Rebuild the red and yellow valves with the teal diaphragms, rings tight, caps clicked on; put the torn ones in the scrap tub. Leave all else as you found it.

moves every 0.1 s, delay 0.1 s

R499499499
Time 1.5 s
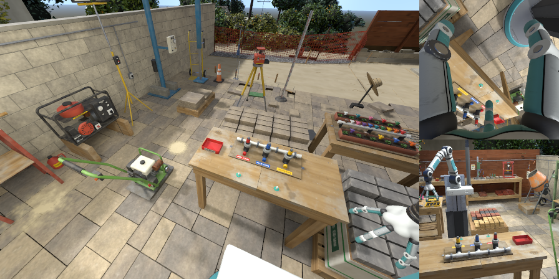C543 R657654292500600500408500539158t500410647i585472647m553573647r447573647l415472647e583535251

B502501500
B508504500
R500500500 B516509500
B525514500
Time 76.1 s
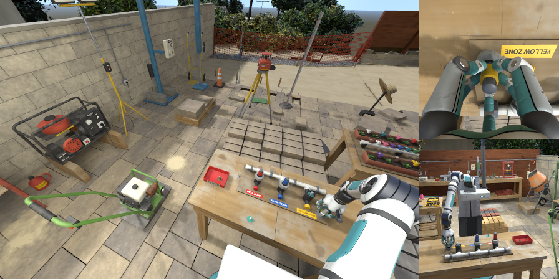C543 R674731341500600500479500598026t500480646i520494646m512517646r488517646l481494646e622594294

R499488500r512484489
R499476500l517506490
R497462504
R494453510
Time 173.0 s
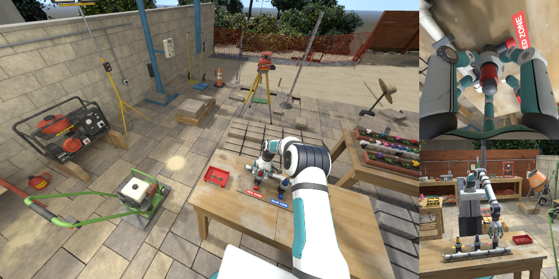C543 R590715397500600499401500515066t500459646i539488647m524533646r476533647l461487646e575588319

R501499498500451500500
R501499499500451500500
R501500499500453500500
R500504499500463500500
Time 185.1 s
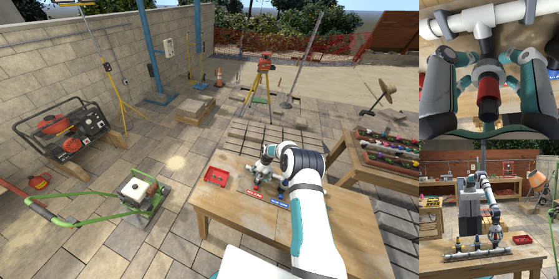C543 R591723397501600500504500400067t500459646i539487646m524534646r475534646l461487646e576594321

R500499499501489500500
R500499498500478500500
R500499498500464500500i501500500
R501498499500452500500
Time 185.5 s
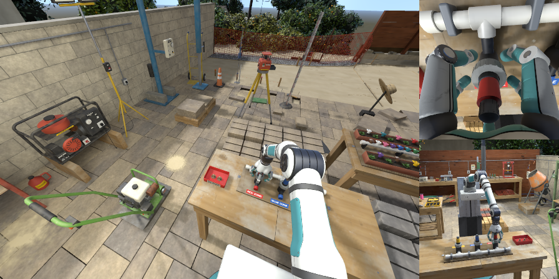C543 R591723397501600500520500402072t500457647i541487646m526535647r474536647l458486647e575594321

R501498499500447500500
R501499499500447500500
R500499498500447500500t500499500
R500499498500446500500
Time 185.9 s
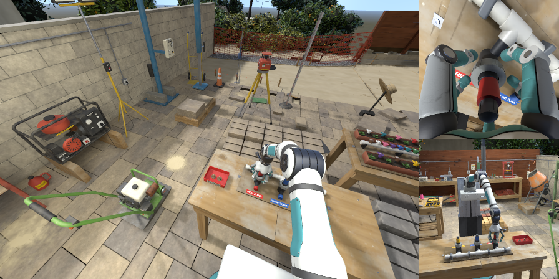C543 R591723397501600500581500442072t500457647i542487646m526535647r474536647l458486647e576594321

R500499499500446500500
R501499499500446500500
R501498499500447500500
R501498498500447500500
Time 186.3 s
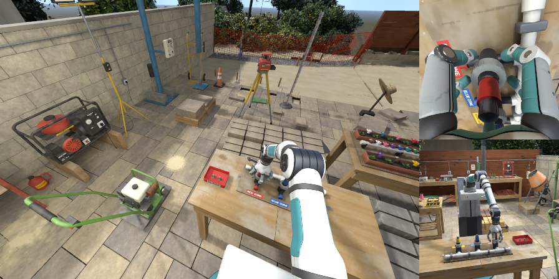C543 R591723397500600501598500518072t500456647i542487646m526535647r474536647l458486647e576594321

R500499498500446500500
R500499499500446500500
R501499499500447500500
R501499499500447500500
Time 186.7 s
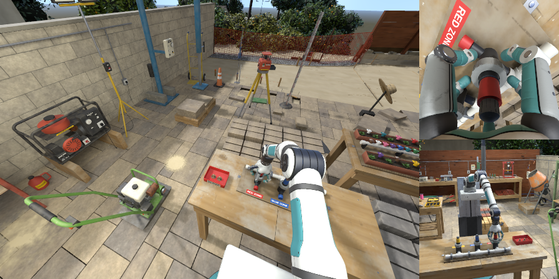C543 R590723397500600500556500583072t500456647i542487646m526535647r474536647l458486647e576594321

R501499498500446500500
R500499498500446500500
R500499499500447500500
R500499499500447500500
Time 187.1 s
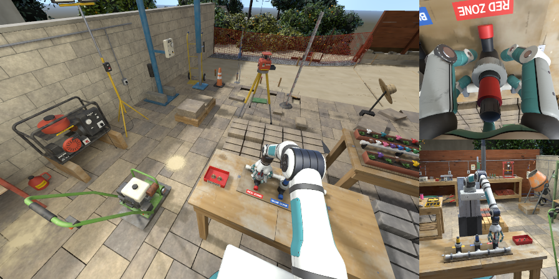C543 R591723397500600500480500598072t500456647i542487646m526535647r474536647l458486647e576594321

R501499499500446500500
R501499498500446500500
R501498498500447500500
R500498499501447500500
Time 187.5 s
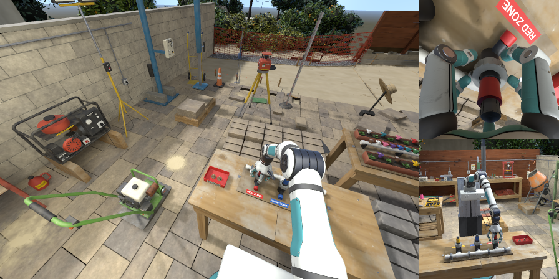C543 R591724397500600499416500554072t500456647i542487646m526535647r474536647l458486647e576594321

R500499499501446500500t500502500i499500500m499498500r501498500l502501500
R500499498500446500500t500505500i495501500m497496500r503495500l505502500
R500499498500447500500t500508500i492502500m497496500l508503500
R500499499500447500500t500505500i496501500m497496500r503495500l505502500
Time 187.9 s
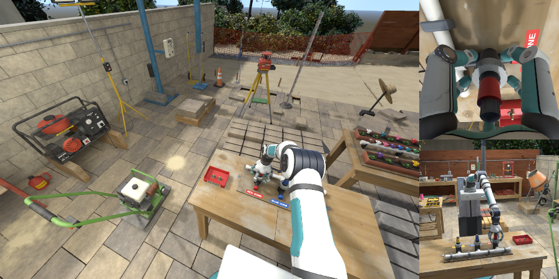C543 R591723397500600499403500477069t500458647i541487646m525534647r475534647l460487647e576594321

R501499499501447500500t500505500i496502500m497496500r504496500l505501500
R501499499501456500500t500504500i496502500m497496500r503496500l504501500
R501498498500470500500t500508497i489504496m493491496r507490496l512504496
R500499498500491500500t500519491i474508487m484477486r517477486l527509486
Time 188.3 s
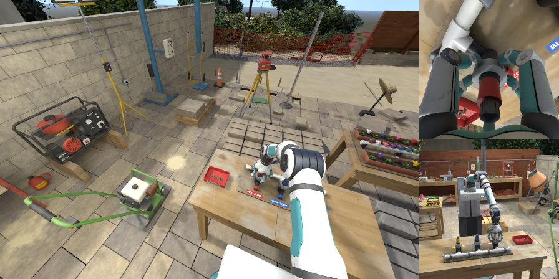C543 R591723397500600500443500418056t500465647i535489646m521530647r478529647l466489647e576594321

R501499499500511500500t500523489i469510483m481473483r520474482l532511482
R501498499500531500500m481474483r520474482l531510482
R501498499500546500500t500524488i467511481m479471481r521471480l534511480
R501498499500552500500r521472480
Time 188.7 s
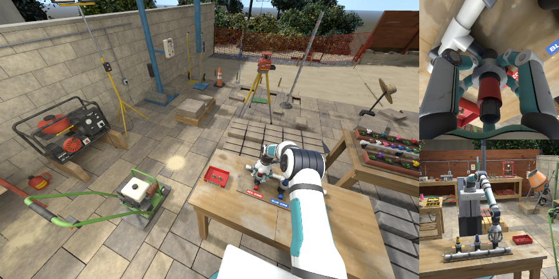C543 R591724397500600500435500424051t500467645i532489645m520528646r480527646l469490646e576594321

R501498499500553500500m480471481r521472481
R500497499500554500500i468511482m480472481l533510481
R500497499500554500500
R500498499500554500500
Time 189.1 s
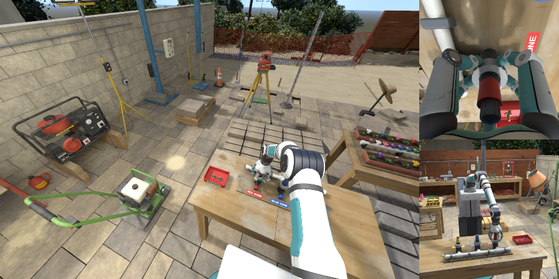C543 R591724397500600499400500492051t500468645i532489645m520528646r480527646l469490646e576594321

R500498499501554500500
R500497499501554500500
R500498499500554500500
R500498499500553500500
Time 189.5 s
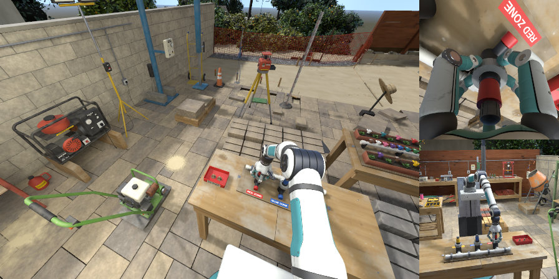C543 R590724397500600500425500566051t500467645i532489645m520528645r480527646l469490646e576594321

R500497500500553500500
R501498500500554500500
R501498500501554500500
R501497500501554500500
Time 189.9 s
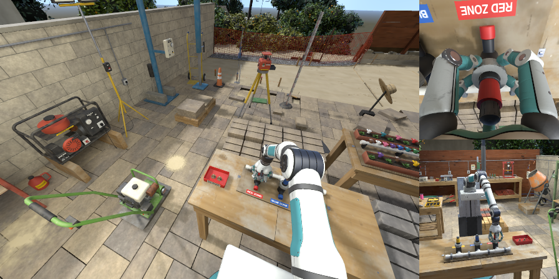C543 R590724397500600499495501600051t500467645i532489645m520528645r480527646l469490646e576595321

R501497500500554500500
R501498500500554500500
R501498500501553500500
R501497500501553500500
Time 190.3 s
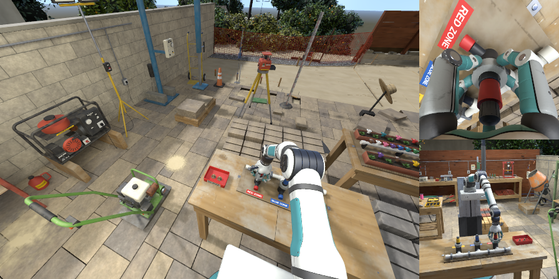C543 R590724397500600499568501573051t500467645i532489645m520528645r480527646l469490646e576594321

R501497500500554500500
R501498500500554500500
R501498500500554500500
R502497500500554500500
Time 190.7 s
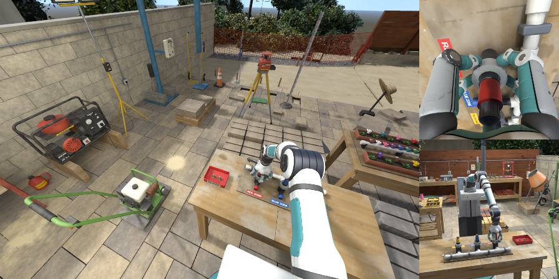C543 R590724397500600500600500502051t500467645i532489645m520528645r480527646l469490646e576594321

R502497500500554499500
R502498499500553499500
R502498499501553500500
R502497499501554500500
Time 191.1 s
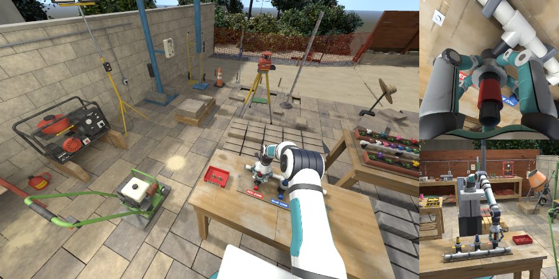C543 R590724397500600500572500430051t500467645i532490645m520528645r480527646l469490646e576595321

R502497499500547500500t500512495i483507493m490485493r511485493l518505492
R501497499500535500500t500501500i499500500m500499500r500499500l501500500
R501498499500522500500t500499500i500499500m500501500r500501500l499500500
Ri500499500
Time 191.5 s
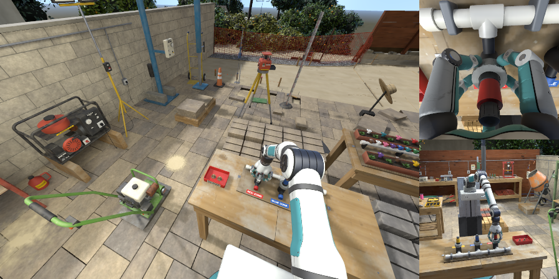C543 R590724397500600500512500401053t500467646i533490646m520529646r479528646l468489646e576594321

Rt500500499i500500499m500500499r500500499
R501498498500500500500t500499499i501500499l500499499
Rt500495500i505499500m503503500r498503500l496498500
Rt500491501i508498501m505506501r496506500l492497500
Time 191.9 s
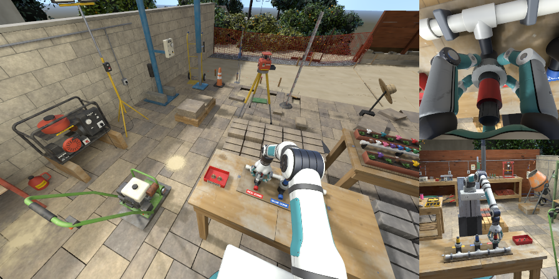C543 R591724397500600500504500400057t500464645i534489645m521530645r478530646l466489646e576594321

Rr496506500l492497500
Rt500496501m503503501l495498500
R500500499500495500500l498500500
R500500499500485500500
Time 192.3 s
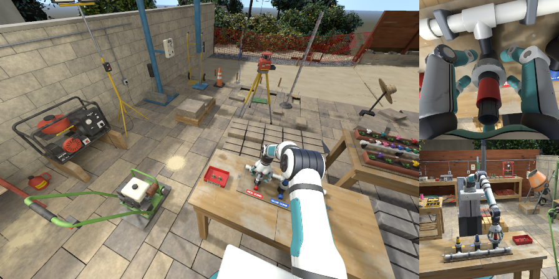C543 R591724397500600500505500400072t500456646i541487646m526535647r474535646l458486646e576594321

R500499498500472500500
R501498498500459500500
R501498499500450500500
R501499499500448500500
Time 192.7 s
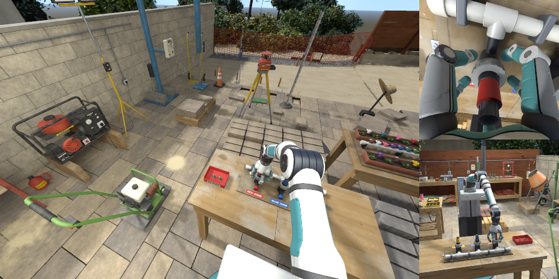C543 R591724397500600500550500414072t500456647i542487646m526535647r474536646l458487646e576594321

R500499499500447500500
R500499498500447500500
R500499498500447501500
R501499499500447501500
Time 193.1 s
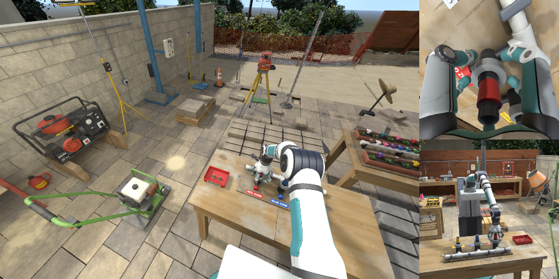C543 R590724397500600500597499475072t500456647i542487646m526535647r474536646l458487646e575594321

R501499499500447500500t500503500i497501500m498497500r502498500l503500500
R501499499501447500500t500507500i494502500m496494500r504495500l506502500
R500498499501447500500t500510500i491503500m494492500r506493500l509503500
R501498498500448500500t500505500i496501500m497496500r506492500l509503500
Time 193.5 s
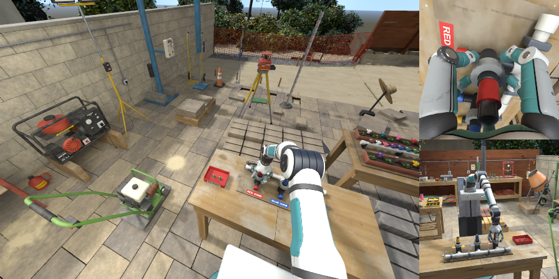C543 R591724397500600500586500551064t500461647i538488646m523532647r476533646l461488646e576594321

R500499498500454500500t500502500i496501500m497496500r502497500l504501500
R501499499500465500500t500500499i496501500r502497500l499500500
R501499499500484500500t500517493i479507491m486481490r512484491l520507491
R501499499500505500500t500532484i461512476m476466475r524468477l539513476
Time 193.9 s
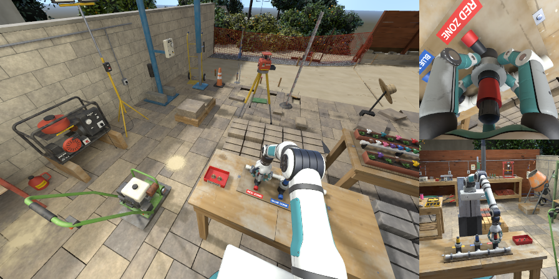C543 R591724397500600500542500591055t500464647i534489647m520528647r479528646l466489646e576594321

R501499498500525500500t500539476i452515462m471459461r529461464l547516463
R501499499500540500500t500537477i454515464m472460463r527463466l545514465
R500498499500548500500t500535479i456515467m473462466r525464469l543513469
R500498499500551500500t500534480i458515469m474463468r524465471l542512471
